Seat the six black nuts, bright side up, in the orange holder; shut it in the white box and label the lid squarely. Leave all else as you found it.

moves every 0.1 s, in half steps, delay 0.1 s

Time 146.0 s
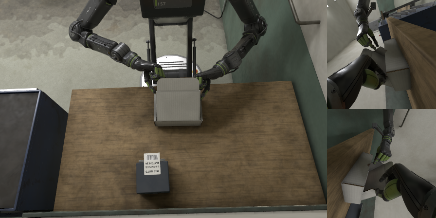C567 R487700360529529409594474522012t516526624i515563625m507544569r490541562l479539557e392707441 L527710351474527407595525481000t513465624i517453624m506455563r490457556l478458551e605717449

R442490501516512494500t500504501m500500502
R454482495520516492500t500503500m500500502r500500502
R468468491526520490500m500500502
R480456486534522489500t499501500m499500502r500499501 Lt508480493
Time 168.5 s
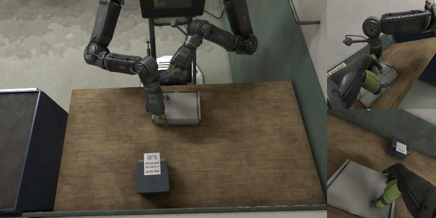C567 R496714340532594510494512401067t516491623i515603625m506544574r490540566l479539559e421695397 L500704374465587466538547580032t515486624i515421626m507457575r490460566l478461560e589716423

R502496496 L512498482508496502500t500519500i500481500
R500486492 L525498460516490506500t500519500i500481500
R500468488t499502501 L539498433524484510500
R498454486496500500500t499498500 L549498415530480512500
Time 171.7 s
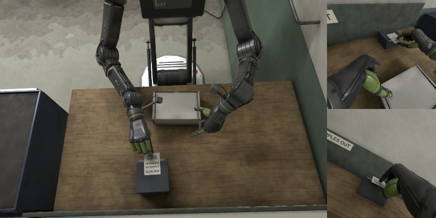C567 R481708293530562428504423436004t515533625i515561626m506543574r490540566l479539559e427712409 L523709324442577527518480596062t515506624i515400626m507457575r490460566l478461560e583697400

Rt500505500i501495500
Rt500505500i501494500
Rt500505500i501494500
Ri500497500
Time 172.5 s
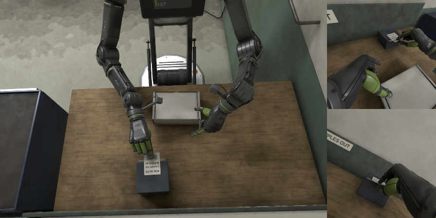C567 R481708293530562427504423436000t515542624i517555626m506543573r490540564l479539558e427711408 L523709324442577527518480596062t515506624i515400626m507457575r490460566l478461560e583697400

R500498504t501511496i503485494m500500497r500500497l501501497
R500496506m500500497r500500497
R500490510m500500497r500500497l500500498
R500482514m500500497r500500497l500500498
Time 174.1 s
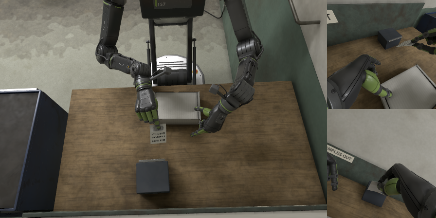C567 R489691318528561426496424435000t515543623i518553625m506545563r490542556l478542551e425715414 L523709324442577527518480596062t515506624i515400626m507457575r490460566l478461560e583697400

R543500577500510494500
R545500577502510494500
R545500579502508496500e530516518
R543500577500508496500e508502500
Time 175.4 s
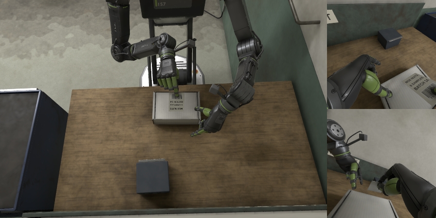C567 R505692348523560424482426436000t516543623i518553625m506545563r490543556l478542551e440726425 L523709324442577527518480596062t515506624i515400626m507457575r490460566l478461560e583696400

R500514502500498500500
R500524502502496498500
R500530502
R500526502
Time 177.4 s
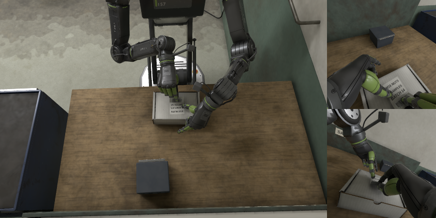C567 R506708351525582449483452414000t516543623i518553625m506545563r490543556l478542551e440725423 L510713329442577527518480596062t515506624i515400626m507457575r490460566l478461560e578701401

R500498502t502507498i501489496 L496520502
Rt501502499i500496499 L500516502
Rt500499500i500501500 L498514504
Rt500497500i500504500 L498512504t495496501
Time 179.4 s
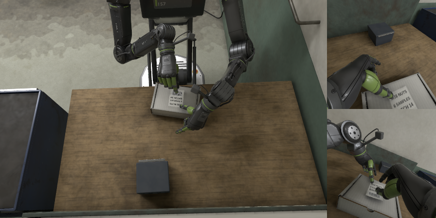C567 R506700359526583450483453413007t515530624i516562625m506543574r490540566l479539559e444724421 L509716329442576529518478596064t516508624i515400626m507457575r490460566l478461560e577701401

hold
R500500500 Lt487479501
hold
R498500494
R492500484
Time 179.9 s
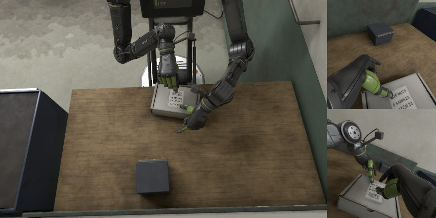C567 R506700359526583450483453413006t515531624i516562625m506543574r490540566l479539559e444724421 L509716329442576529519477596063t516507624i515400626m507457575r490460566l478461560e577701401

R487500468 Lt487479501
R481502452e468480473
R481508448e459474467
R481516452e468484481
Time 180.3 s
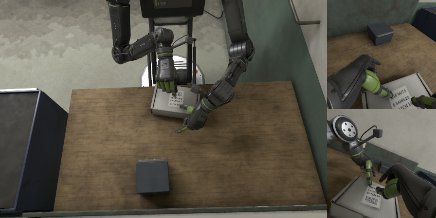C567 R504700352526583451483454413006t515531624i516562625m506543574r490540566l479539559e441722418 L509715329442576529519477596063t515507624i515400626m507457575r490460566l478461560e577701401

R489524464e482496500
R494526478e488502508
R496526490e490504512
R498526496
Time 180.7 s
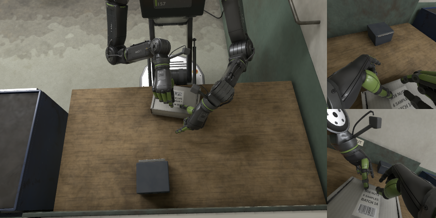C567 R501705344526583451483454413006t515531624i516562625m506543574r490540566l479539559e435720417 L509716329442576529519477596064t515507624i515400626m507457575r490460566l478461560e577701401

R500520500 Lt487478501
R500514500
R500510500
Rt500497501
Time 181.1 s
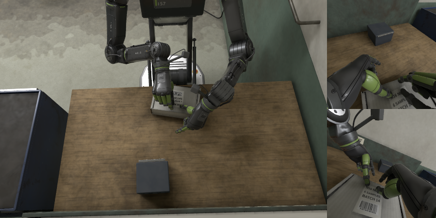C567 R501709344526583450483453413004t515534624i516562625m506543574r490540566l479539559e434721419 L509715329442576529519477596063t515507624i515400626m507457575r490460566l478461560e577701401

Rt499496501 Lt488479501
Rt499495501
Rt499494501
Rt499493501
R500504498 L502514498
R502504506t499492502
R504504518t498492502
R506502528t498491502 Lt488480501
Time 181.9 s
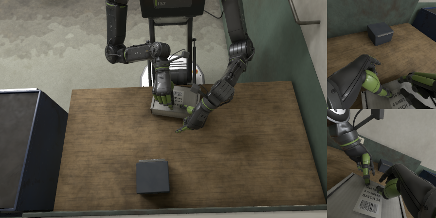C567 R501709344526583450483453413004t516534623i516562625m506543574r490540566l479539559e434721419 L509715330442576529519477596063t515507624i515400626m507457575r490460566l478461560e577701401

R505504532t498491502 L502512498
R507504534
R507504536t499491502
R507504534e502508512
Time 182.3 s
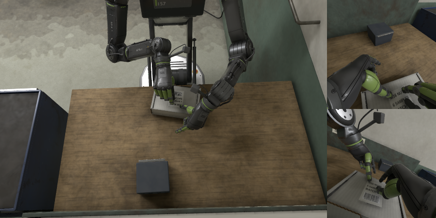C567 R502709351526583450482453413005t515533624i516562625m506543574r490540566l479539559e435723422 L509715329442576529519477596063t514507624i515400626m507457575r490460566l478461560e577701401

R507504534t499491502e502506510
R506496530
R506484522 Lt489480501
R504476512 L504508498
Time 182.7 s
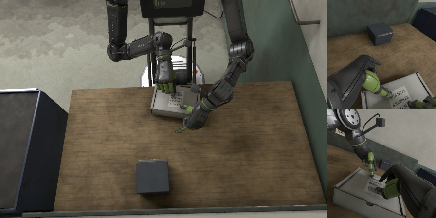C567 R503709358526583450482453413009t515529625i516562625m506543574r490540566l479539559e436725424 L509715329442576529519477596063t514507624i515400626m507457575r490460566l478461560e577701401

R502474506t501503499 L504496498
R500482502t501506499 L504492498
R500490502t501506498 L502496498t492485500
Lt494490500
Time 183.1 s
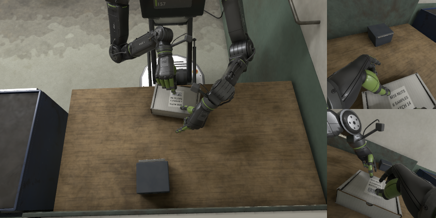C567 R504704359526583451483454413011t515527625i516562625m506543574r490540566l479539559e438724423 L509714329443577529519478596055t510499625i515400626m507457575r490460566l478461560e577701400

Rt500502499 Lt496492500
Rt500501500 Lt497495500
R500492500 L502498502t498496500
R498480500 L502486502t499498500
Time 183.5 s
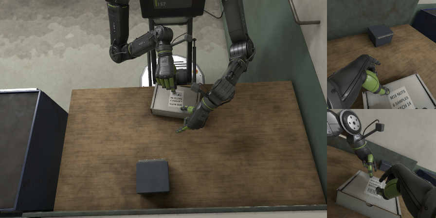C567 R504704360526583451483454413007t515531624i516562625m506543574r490540566l479539559e438724422 L509713329443577528519478596054t509498625i515400626m507457575r490460566l478461560e577701400

R482468504504496498500t500487500i499513500 L512468510500500504500t504494499i500511500
R452464507512490492500t500483500i499517500e466486487 L532452529502500512500t506496499
R424466511520486484500e438486497 L551446545504500516500t506497499i500510499
R404470512524486478500i500507500 L563446555506500518500t503494499i500509499
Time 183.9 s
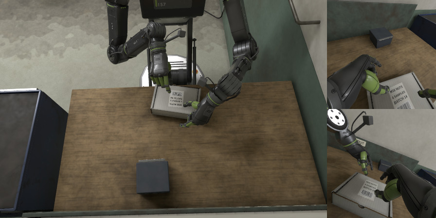C567 R497698360531585457486460410025t515519624i515575625m506543574r490540566l479539559e436722420 L514706333438573529519479596042t513491625i515411626m507457575r490460566l478461560e580701401

R394476514524494474500 L573450557500498516500t501497500i500509500
R392484514525506468500 L581456553488496508500t500496500i500506500
R406492512523512468500 L585466549476492498500
R428496509518512474500 L591474545464488489500t501493500i501506500m500500498r500500498l501499499
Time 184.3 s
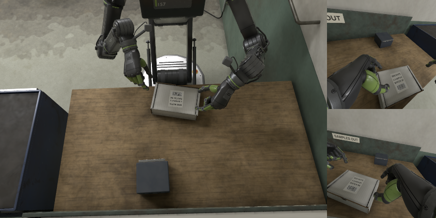C567 R475693363550582473481480404032t515514624i515579625m506543574r490540566l479539559e422721425 L530696344432570523518485597034t515487624i515420625m507457575r490460566l478461560e594703411

R454496507512508484500 L583482537462488485500t501500500i500502500m499500500r500501500l501500500
R480498504506504494500 L564486527470490488500t501495499i501508499m500500499r500500499l500500499
R496500500502502498500 L538492517482494492500t500502500i500498500m500500501r500500501l500500501
L514496506492496498500i500497500
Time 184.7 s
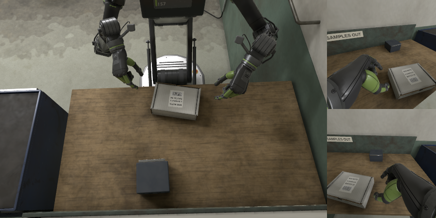C567 R467693365557579477475490404032t515514624i515579625m506543574r490540566l479539559e418722430 L546693350438579499509509599027t516483624i515425625m506457574r490460565l479461559e608705426

L502498502498500500500
hold
L498498502
hold
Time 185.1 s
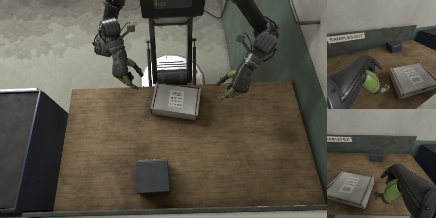C567 R468693364557579476474490404032t515514624i515579625m506543574r490540566l479539559e418722430 L547693350438579497509510599032t515485624i515421625m506457574r490460566l479461560e609705429

hold
L498498502
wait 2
L498496502
hold
L498498502
hold
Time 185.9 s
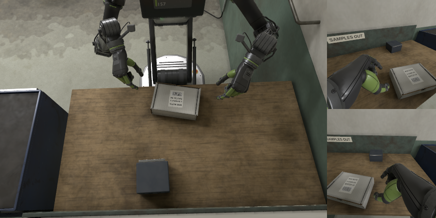C567 R468693364557579476474490404032t515514624i515579625m506543574r490540566l479539559e418722430 L547693350438579497509510599032t515485624i515421625m506457574r490460566l479461560e609705428

hold
hold
hold
hold
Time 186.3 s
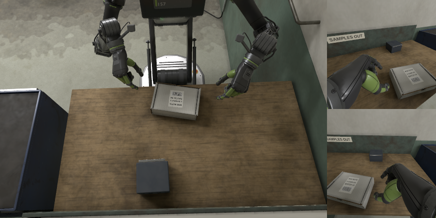C567 R468693364557579476474490404032t515514624i515579625m506543574r490540566l479539559e418722430 L547693350438579497509510599032t515485624i515421625m506457574r490460566l479461560e609705428

hold
hold
hold
hold
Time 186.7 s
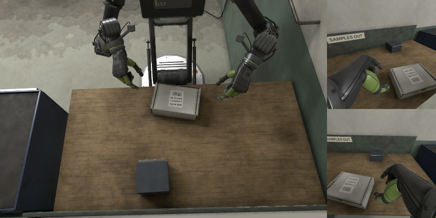C567 R468693364557579476474490404032t515514624i515579625m506543574r490540566l479539559e418722430 L547693350438579497509510599032t515485624i515421625m506457574r490460566l479461560e609705428

done
